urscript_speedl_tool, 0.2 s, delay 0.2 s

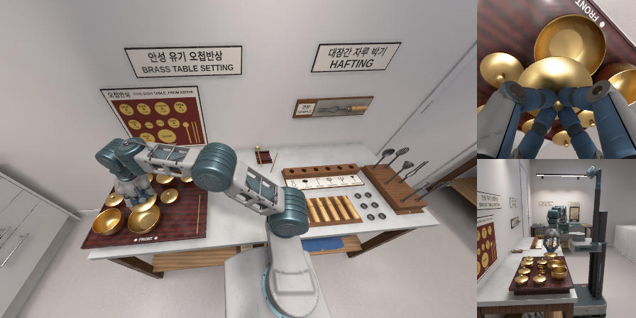R -396 568 334, -22 97 7, -97 -22 4, 10, tips 0 -14 156, 16 0 157, 0 16 156, -13 0 156. Base. Camera 781, 0 72 69, 100 0 0

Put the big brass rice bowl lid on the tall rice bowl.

speedl(in_tool([0.101, 0.202, 0.073, 0.00, 0.04, -0.04]), a=5)
rq_move(255)
set_thumb([0.000, 0.000, 0.000])
set_index([0.000, 0.000, 0.000])
set_middle([0.000, 0.000, 0.000])
set_ring([0.000, 0.000, 0.000])
set_base([0.000, 0.000, 0.00])
